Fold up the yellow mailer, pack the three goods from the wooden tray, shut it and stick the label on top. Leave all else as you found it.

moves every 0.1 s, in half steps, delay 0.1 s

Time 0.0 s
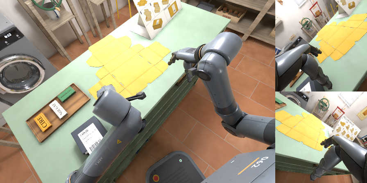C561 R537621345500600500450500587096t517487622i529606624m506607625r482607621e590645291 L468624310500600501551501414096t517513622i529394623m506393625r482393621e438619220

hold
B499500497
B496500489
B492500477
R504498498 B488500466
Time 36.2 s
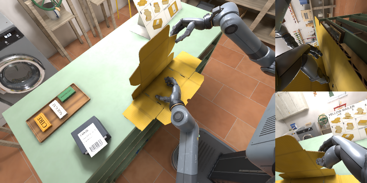C561 R537615391431557456446500584015t517532624i525564624m506563624r486564621e652638357 L521655340436548560437512424076t515499624i528407625m506406624r483405621e525632206

Rt500505500i500497500m500496500
Rt500505500i500496500m500498500
Rt500505500i500496500m500501500
Rt500505500i500496500
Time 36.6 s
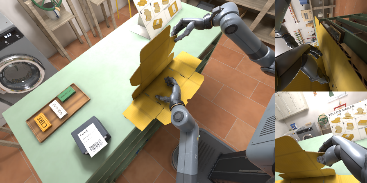C561 R537616391431557456446500584005t517538624i525560624m506559625r486566621e652638357 L521655340436548560437512424076t515499624i528407625m506406624r483405621e525632206

Ri500496500
Rt500501499i500499500
Rt501510496i500495498m500497499r500499500
Rt503520492i499490496m500494498r500498500
Rt504526488i499486494m500492497r500497499
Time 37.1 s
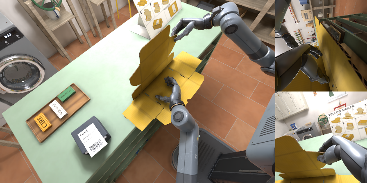C561 R537616391431557456446500584001t517541623i524557625m506560625r486566621e652638357 L521655340436548560437512424076t515499624i528407625m506406624r483405621e525632206

Ri499486494r500497499
Ri499485494m500492497r500497499
Rm500492496r500498500
Ri499485493
hold
R498502504500498500500
R493502507500486498500
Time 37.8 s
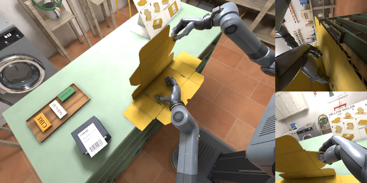C561 R537616391431557456446500584000t516544623i524556624m506559624r486563621e652638357 L521655340436548560437512424076t515499624i528407625m506406624r483405621e525632206

R489502511500474498500
R487502513500468500500
R487502513498468500500r500498500
R487502511498468500500
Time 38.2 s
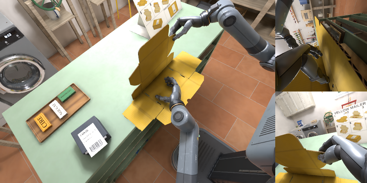C561 R535616392439558445433500574000t516544623i524557624m506559624r486562620e651634363 L521655340436548560437512424077t515499624i528407625m506406624r483405621e525632206

R485502511500468500500
R483502508500468500500t504523489r500498499
R483502506500468500500
R483502506500468500500
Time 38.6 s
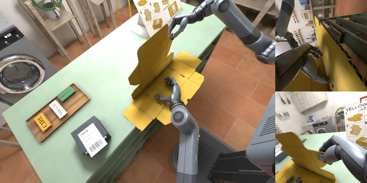C561 R533616394455557432417500555000t516544623i524557624m506558623r486561620e644629371 L521655340436548560437512424077t515499624i528407625m506406624r483405621e525632206

R483500504500470500500
R488500503500480500500
Ri499484493m500494498
hold
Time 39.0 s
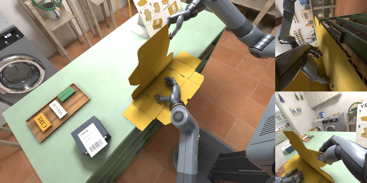C561 R531616394470557424407500537000t516544623i524557624m506558623r486560620e637625376 L521655340436548560437512424077t515500624i528407625m506406624r483405621e525632206

R498500498502502500500t503518492i499488495m500496498
R505502494502514500500t501506498i500496499m500499499
R511502493500526500500t500499500i500501500m500501500r500501500
R515502491500532500500t500499500i500501500m500501500r500502500
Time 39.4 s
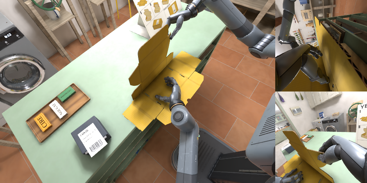C561 R531616394467557425409500540000t516543623i524557624m506558624r486560620e638626375 L521655340436548560437512423077t515500624i528407625m506406624r483405621e525632206

R513502489500534500500t500499500i500502500m500502500r500503500
R513502489500532500500t500499500i500502500m500503500r500503500
R513502491500530500500t500493500i501506500m500506500r499506500
R508502497500518500500t500485500i501513500m500512501r499511501
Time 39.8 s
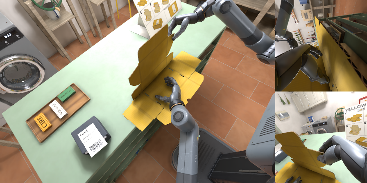C561 R534616392450558435421500561003t516541623i525560625m506560624r486562620e648630369 L521655340436548560437512423077t515499624i528407625m506406624r483405621e525632206

R500504500498504500500t500480500i501516500m500513501r499512501
R493520507487492507500t500479500i502517500m500514501r499516501
R489536513479486514500i501509500m500513500r499513501
R484544520476484518500i500503500r499508500
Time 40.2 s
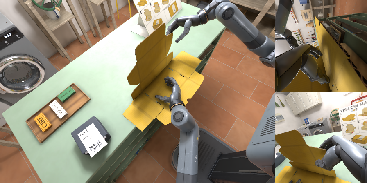C561 R535617392445554436424501565038t516522623i526577625m506575625r485576621e650633366 L521655340436548560437512423077t515499624i528407625m506406624r483405621e525632206

R481544530478484518500r500501500
R485538551487490513500m500499500r500497500
R499530570r500496500 L498514498492500497500
R528516579498500500500m500497500 L494494501483500488500
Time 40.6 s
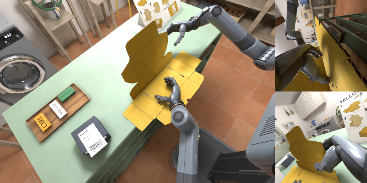C561 R532626399447537423418500557051t516514623i527580625m506583625r484583621e643634365 L521655340436548560437512423077t515499624i528407625m506406624r483405621e525632206

R551510573500502498500t501503500i500497500m500498500r500498500 L492474503476500479500
R531534547511508491500t501505500i500495500m500495500r500495500 L491468507474500475500
R502564520522514484500m500495500 L491478507475500473500t500501500i500499500
R485578507524518480500t500504500i500495500m500495500r500495500 L489486507475500473500
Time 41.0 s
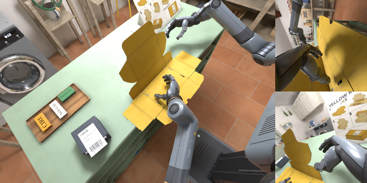C561 R539631413446540426419500559046t517516623i526577625m506580625r485579621e643631369 L520652341444564552438509422078t517500624i528406625m506406624r483405621e511623212

R481576504524518482500t500503500i500495500m500495500r500495500 L489486509475500473500
R486548503515512489500t500503500i500495500m500495500r500495500 L489488509475500473500
Rt500503500i500495500m500495500r500495500 L489488509475500473500e460440536
Rt500503500i500495500m500495500r500495500 L489488509477500472500e466444537
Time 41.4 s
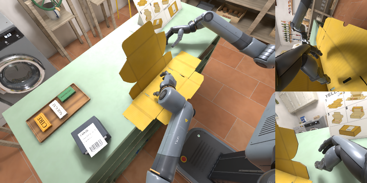C561 R535646415445557439426500567035t517520623i526571625m506573625r485572621e645633366 L518650342458583538440506420080t517501624i528405625m506406624r483405621e500610220

Rt500504500i500495500m500495500r500495500 L489490511477500472500e472452537
Ri500495500m500495500r500495500 L487498511477502474500
Rt500504500i500495500m500495500r500495500 L489502511477504474500
Rt500504500i500495500m500495500r500495500 L489506511475506473500
